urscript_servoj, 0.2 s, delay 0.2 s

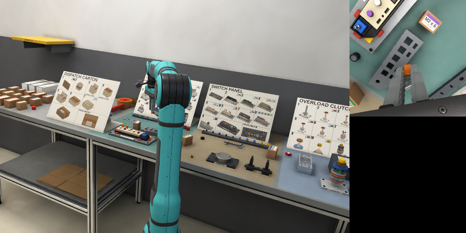R joints -39 0 96 -1 84 69, 526 377 147, 1 0 -100, 49 87 0, 11. Base. Camera -716 -399 601, 85 43 -32, 48 -87 9
servoj([-0.6847, -0.0007, 1.6743, -0.0097, 1.4604, 1.1991])
rq_move(230)
set_base([0.000, 0.000, 0.0000])

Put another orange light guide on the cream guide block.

servoj([-0.8280, -0.0765, 1.8128, -0.0010, 1.4041, 0.8081])
rq_move(255)
